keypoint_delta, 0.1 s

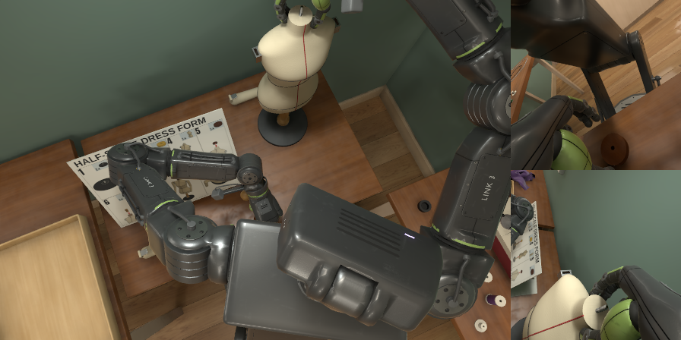R 77 573 454, 0 100 0, -94 0 34, 40, tips 14 18 124, 23 73 125, 5 72 125, -10 43 56, -22 42 51. L 5 1049 127, 0 100 0, -42 0 91, 66, tips 15 -6 125, 24 -88 126, 6 -87 125, -10 -40 66, -22 -39 60. Base. Camera 1109, -1 97 26, 100 1 0

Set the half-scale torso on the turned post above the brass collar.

R501502501486500504514500494t502529492i499485496m500486495r500499499l501500500 L500500500502500496498500504t500500500i501500500m500500500r500500500l500500500
